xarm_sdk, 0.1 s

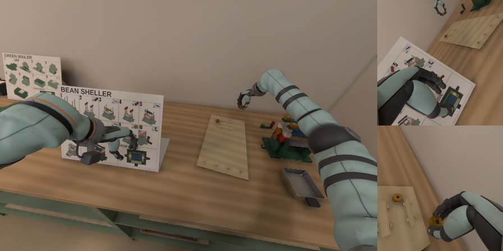R 679 -461 136, 0 0 -100, 100 2 0, 18, tips 13 24 104, 20 54 105, 5 55 105. L 459 85 162, 0 0 -100, -76 65 0, 30, tips 12 -18 105, 20 -61 105, 5 -61 105. Base. Camera 175 -24 475, 75 -22 -63, -24 -97 4
right.set_servo_cartesian([678.7, -461.4, 135.6, -179.9, 0.1, 90.9])
right.set_gripper_position(185)
right.move_thumb(13.1, 24.0, 104.4)
right.move_index(20.1, 53.7, 105.2)
right.move_middle(5.4, 54.8, 105.3)
left.set_servo_cartesian([459.4, 84.5, 161.8, -180.0, 0.0, -130.2])
left.set_gripper_position(318)
left.move_thumb(12.2, -17.9, 104.8)
left.move_index(20.4, -60.8, 105.1)
left.move_middle(5.1, -60.6, 105.4)
base.move(0.0, 0.0, 0.0)

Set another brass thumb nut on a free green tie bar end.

right.set_servo_cartesian([665.5, -456.4, 154.9, -179.9, 0.0, 99.9])
right.set_gripper_position(29)
right.move_thumb(14.3, 39.0, 99.8)
right.move_index(18.9, 46.2, 103.1)
right.move_middle(5.0, 45.9, 102.1)
left.set_servo_cartesian([459.5, 84.9, 161.8, -180.0, 0.0, -130.2])
left.set_gripper_position(315)
left.move_thumb(12.3, -18.6, 104.8)
left.move_middle(5.0, -60.1, 105.4)
base.move(0.0, 0.1, 0.0)
